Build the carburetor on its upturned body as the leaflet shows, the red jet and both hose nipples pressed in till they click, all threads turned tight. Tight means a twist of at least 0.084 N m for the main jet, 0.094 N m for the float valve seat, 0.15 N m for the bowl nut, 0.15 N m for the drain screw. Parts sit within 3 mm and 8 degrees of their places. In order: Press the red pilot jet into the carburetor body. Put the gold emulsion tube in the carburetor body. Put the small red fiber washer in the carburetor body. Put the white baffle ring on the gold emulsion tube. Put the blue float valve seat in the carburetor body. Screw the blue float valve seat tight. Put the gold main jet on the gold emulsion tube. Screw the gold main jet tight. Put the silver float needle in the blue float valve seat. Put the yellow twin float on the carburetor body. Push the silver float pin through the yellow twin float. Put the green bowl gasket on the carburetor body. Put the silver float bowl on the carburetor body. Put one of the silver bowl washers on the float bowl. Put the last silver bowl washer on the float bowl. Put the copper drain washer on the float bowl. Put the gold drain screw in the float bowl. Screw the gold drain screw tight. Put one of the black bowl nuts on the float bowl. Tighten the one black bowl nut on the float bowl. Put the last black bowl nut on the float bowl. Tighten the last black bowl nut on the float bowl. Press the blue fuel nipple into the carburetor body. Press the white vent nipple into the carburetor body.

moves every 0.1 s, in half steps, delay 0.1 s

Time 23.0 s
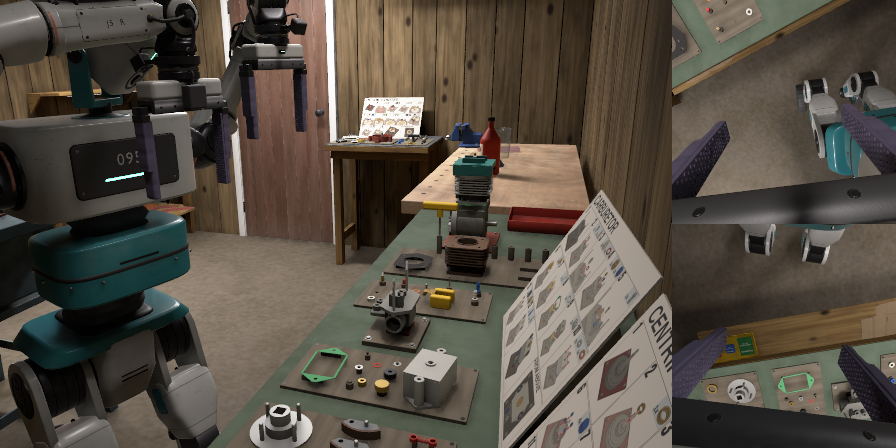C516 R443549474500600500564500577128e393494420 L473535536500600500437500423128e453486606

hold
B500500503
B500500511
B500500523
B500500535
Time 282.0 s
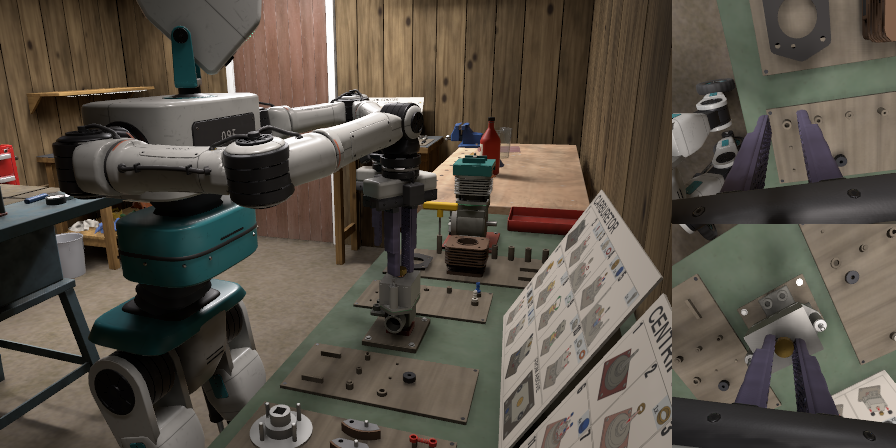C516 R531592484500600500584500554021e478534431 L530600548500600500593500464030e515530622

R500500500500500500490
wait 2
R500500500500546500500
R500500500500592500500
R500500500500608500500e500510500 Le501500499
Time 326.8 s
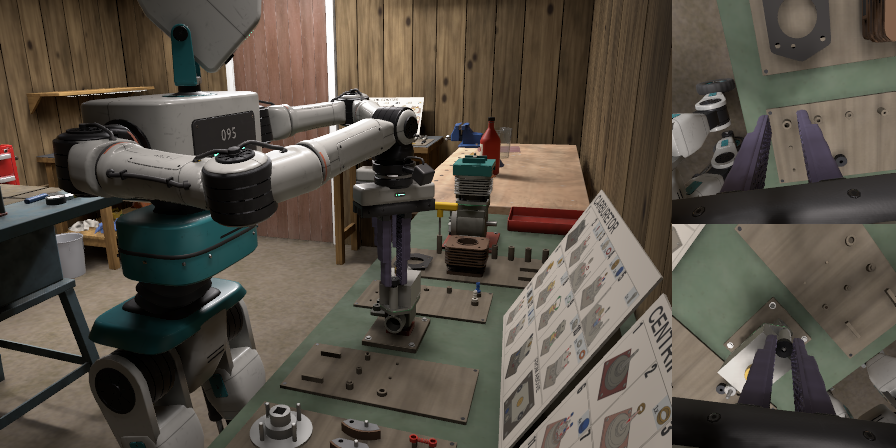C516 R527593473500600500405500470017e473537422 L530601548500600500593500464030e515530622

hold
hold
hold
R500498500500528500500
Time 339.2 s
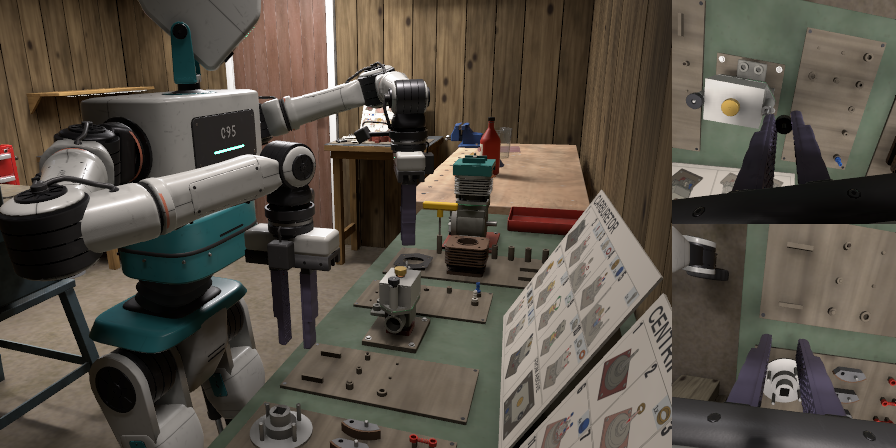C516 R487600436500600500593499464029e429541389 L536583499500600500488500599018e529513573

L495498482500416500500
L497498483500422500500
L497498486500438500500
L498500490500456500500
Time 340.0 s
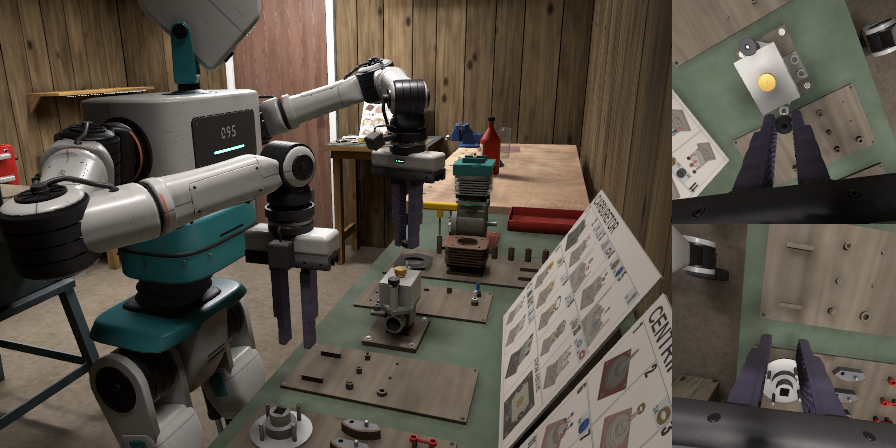C516 R487600436501600500593499464029e429541389 L535583494500600500423500564018e528511569

L500518500
L500536500
L500538500500498500500
L500526500
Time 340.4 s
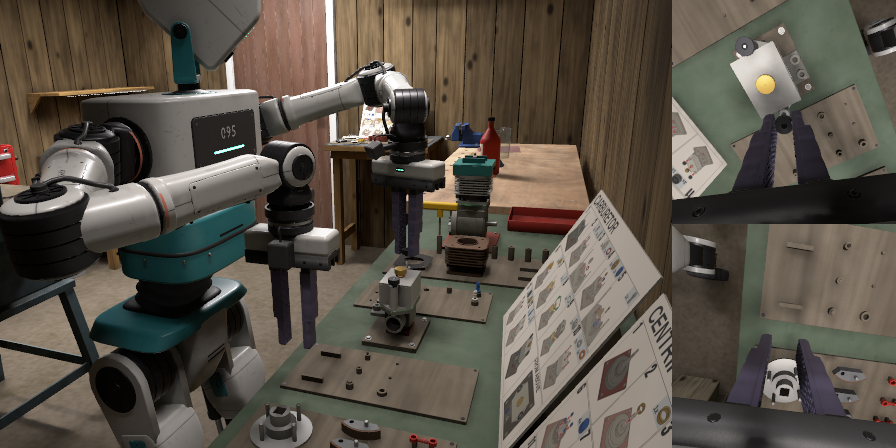C516 R487600436500600500593499464029e429541389 L535589494500600500423500564018e529513568

L500518500
L500516500
L500510500
hold
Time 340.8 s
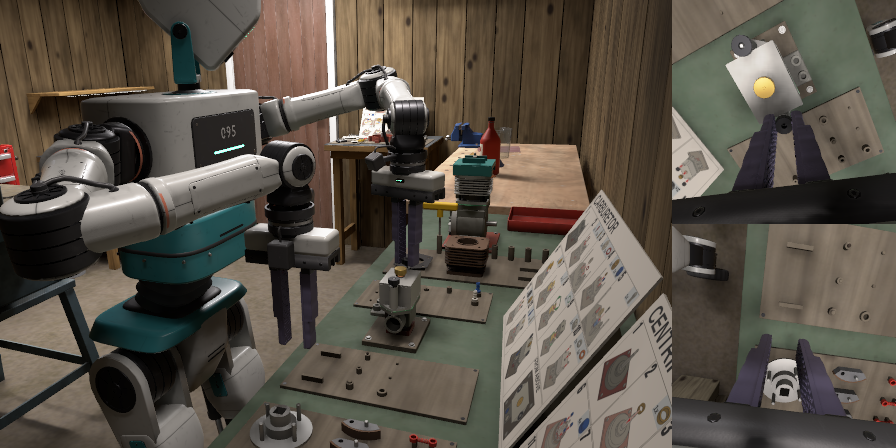C516 R487600436501600500593499464029e429541389 L535592494500600500423500564018e529515568

hold
L501502501500546500500
L501502501500592500500
L501502501500608500500e502506504
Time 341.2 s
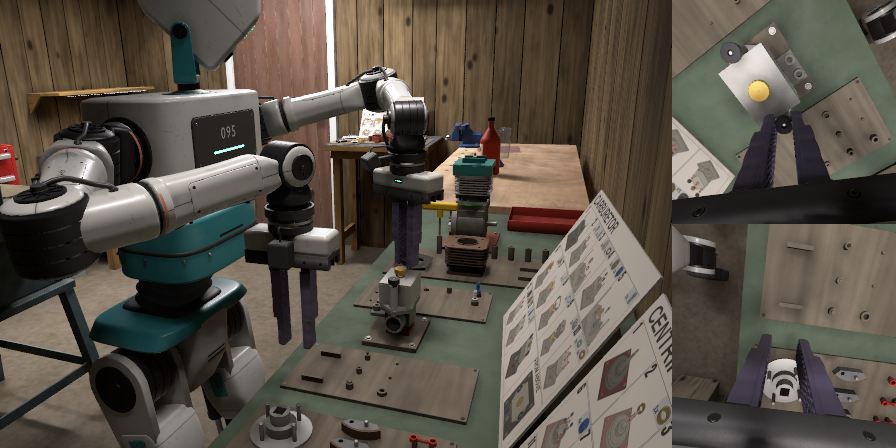C516 R487600436501600500593499464029e429541389 L535592494500600500448500586018e529516569

L501502499500610500500
L501502499500610500500
L501502499499608501500
L501502499499608501500
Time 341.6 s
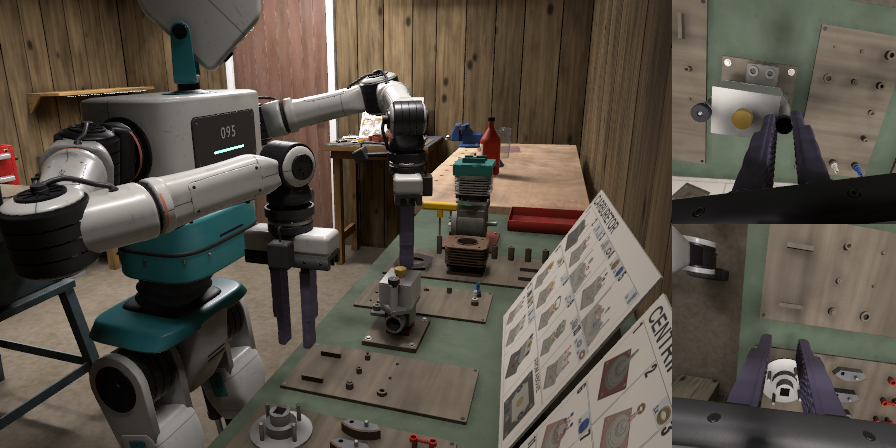C516 R487600436501600500593499464029e429541389 L535592495500600501527500596018e530518569

L501502499499610499500
L501502499499610499500
L501502499499608501500
L501502499500608500500
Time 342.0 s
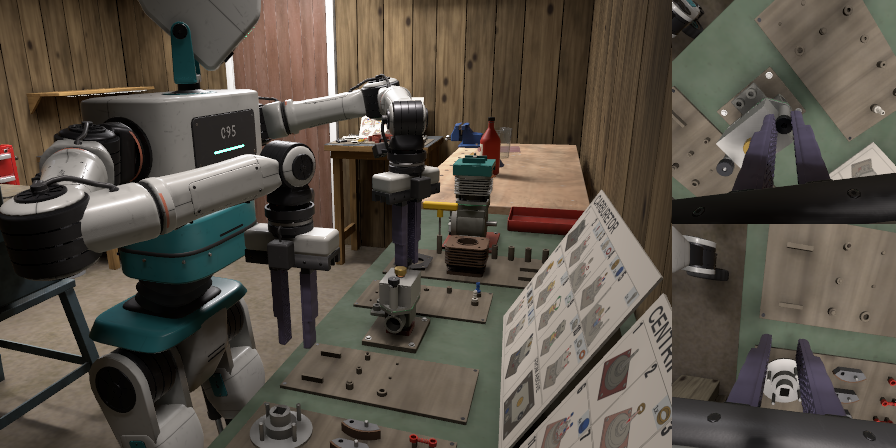C516 R487600436501600500593499464029e429541389 L535592495500600500589500545018e530521569

L500500497500608500500e500502500
L500502497500610500500
R500500500 L500502497500610500500
L500500497499608501500
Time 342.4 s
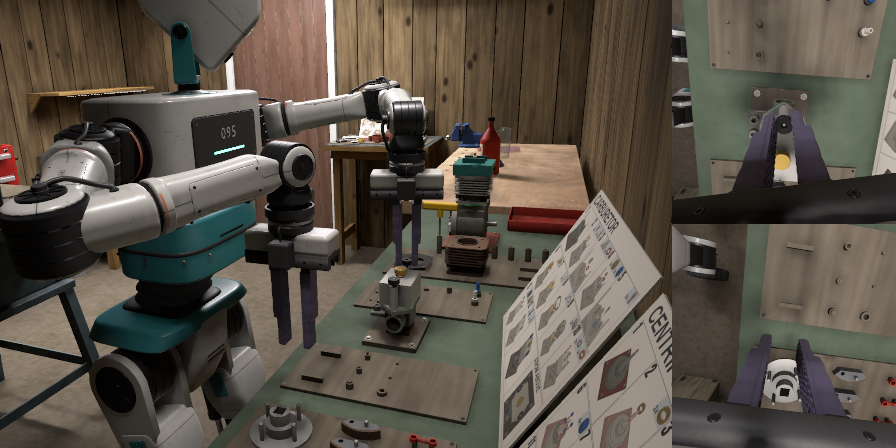C516 R487600436501600500593499464029e429541389 L535592495500600500594500465018e530522569

L500500497499608501500
L500500497500610500500
L499500499500610500500
L499500499500610500500
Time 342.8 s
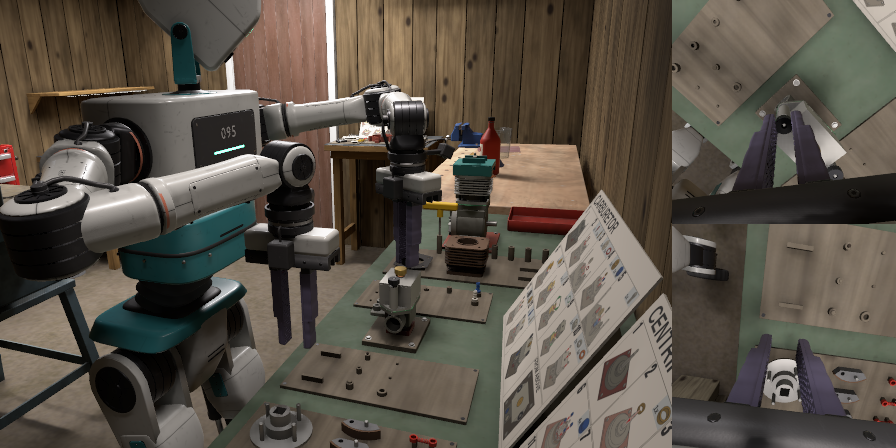C516 R487600436501600500593499464029e429541389 L535592495500600500538500408018e531524570

L499500499500610500500e500498497
L499500499500608500500
L499502499500608500500
L499500499500610500500
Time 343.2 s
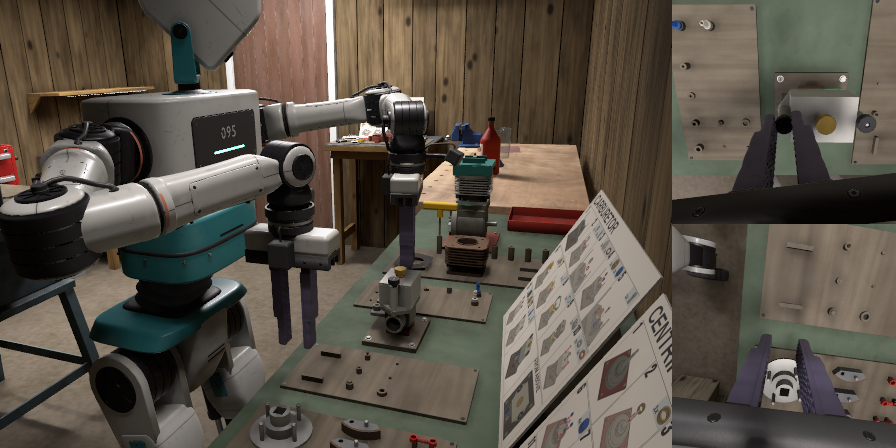C516 R487600436501600500593499464029e429541389 L535592494500600500459500409017e531525570

L499500499500610500500
L500500500500608500500
L500500500500602500500
L500500500500564500500
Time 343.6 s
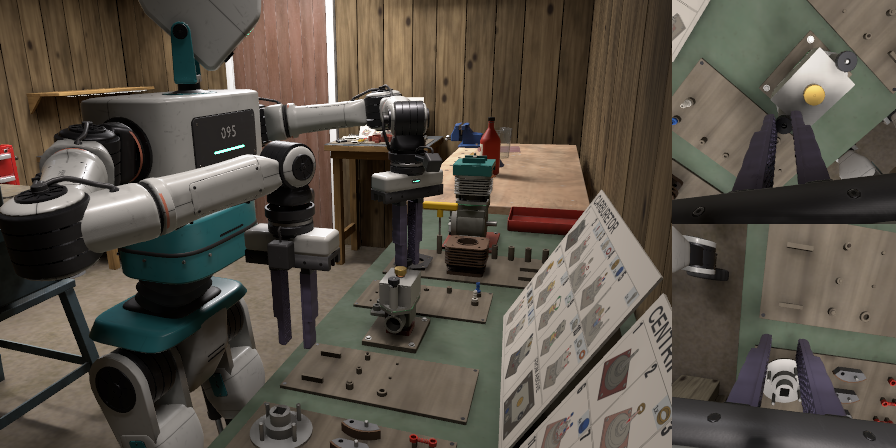C516 R487600436501600500593499464029e429541389 L535592494500600500406500467017e531527570

hold
hold
L500500500501500499500
hold
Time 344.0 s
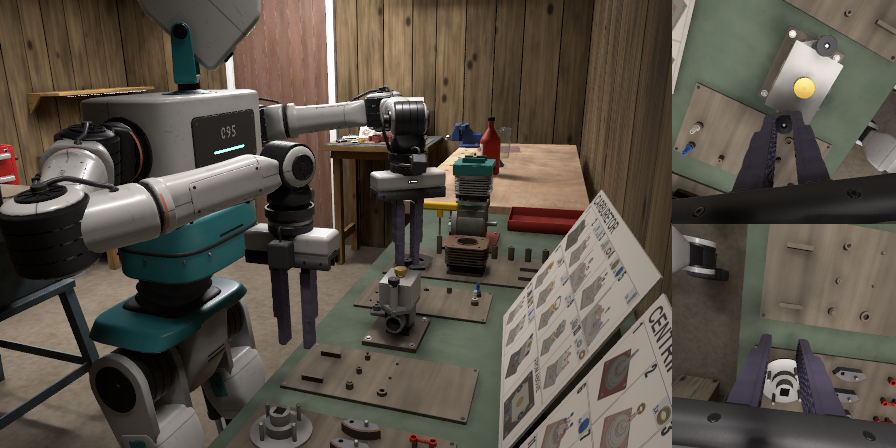C516 R487600436501600500593499464029e429541389 L535592494500600500403500476018e531527569

L500502500500500500510
hold
L500500500500490500500
L500500500500452500500
L500500500500412500500
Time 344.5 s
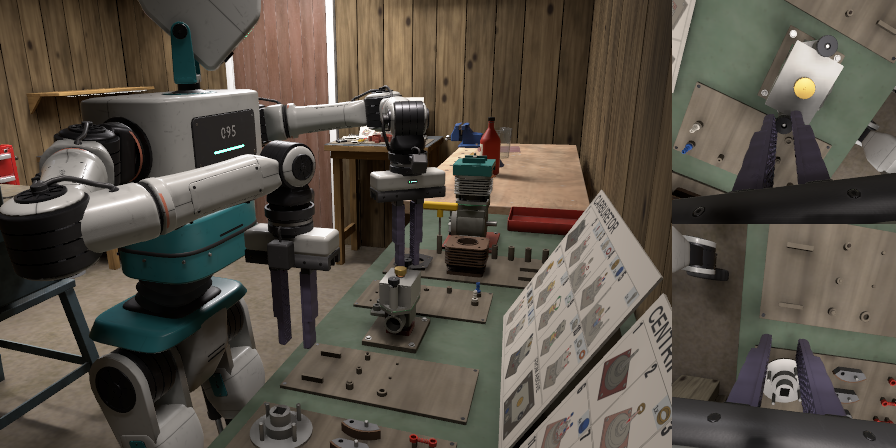C516 R487600436501600500593499464029e429541389 L535592494500600500405500469028e531527569

L500500500500394500500e499488501
L500500500500392500500
L500500500500390500500
L500500500500390500500
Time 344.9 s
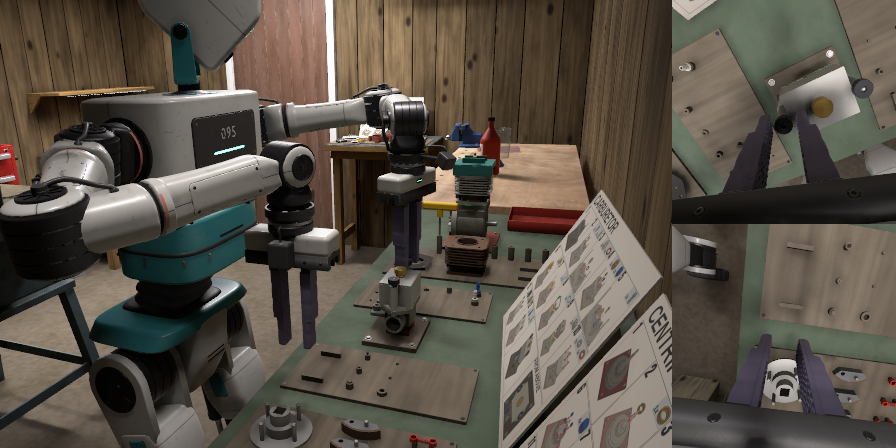C516 R487600436500600500593499464029e429541389 L535592494500600500455500411028e531525569

L500500500500390500500
L500500500500390500500
L500500500500392500500
L500500500500392500500
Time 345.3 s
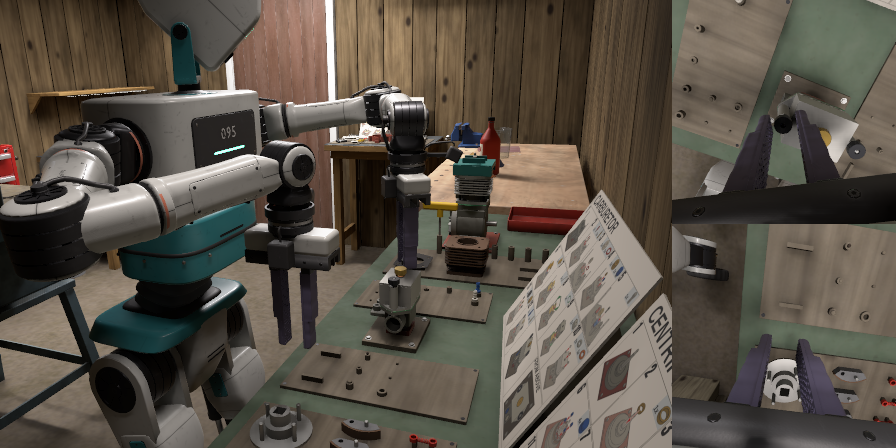C516 R487600436501600500593499464029e429541389 L535592494500600500535500406028e531524569

L500500500500390500500e499488501
L500500500499390499500
L500500500499392499500
L499502501500392500500
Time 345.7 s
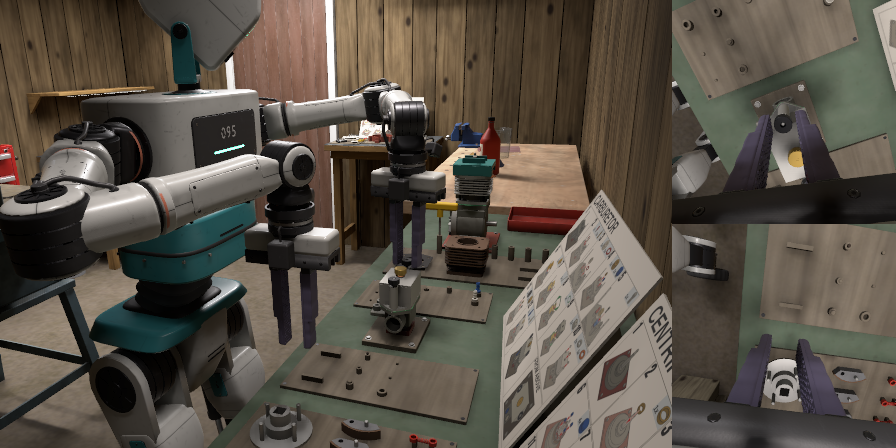C516 R487600436501600500593499464029e429541389 L535592494500600500593500462028e530522569

L500500500499390501500
L500500500500390500500
L500500500500390500500e497484500
L500500500500390500500
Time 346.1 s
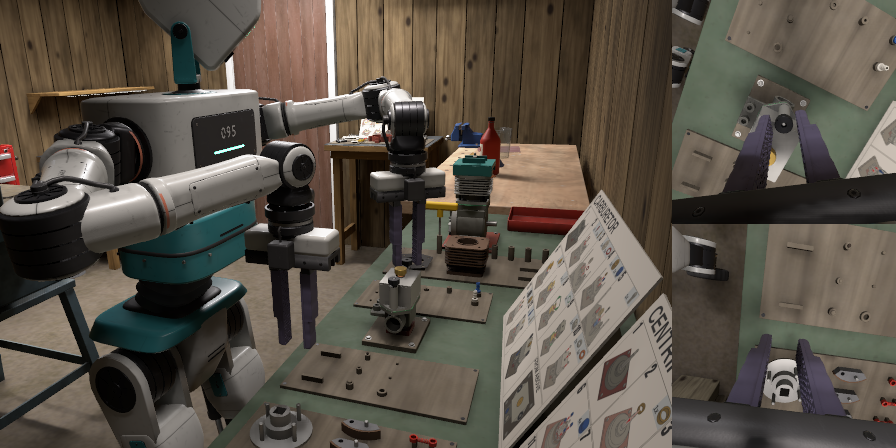C516 R487600436500600500593499464029e429541389 L535592494500600500591500543028e530520569

L500498500500390500500
L500500500500392500500
L500500500500392500500
L500500500500390500500
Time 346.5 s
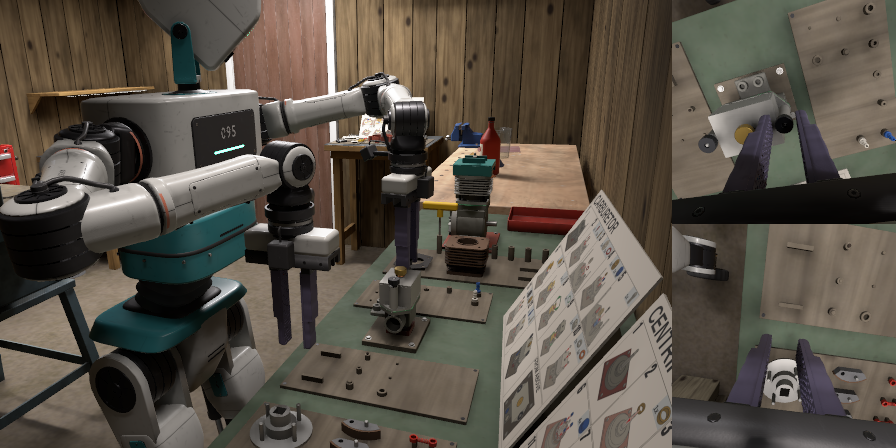C516 R487600436500600500593499464029e429541389 L535592494500600500530500595028e530518569

L500500500500390500500
L500500500500392500500
L500500500500392500500e496482496
L500500500500390500500
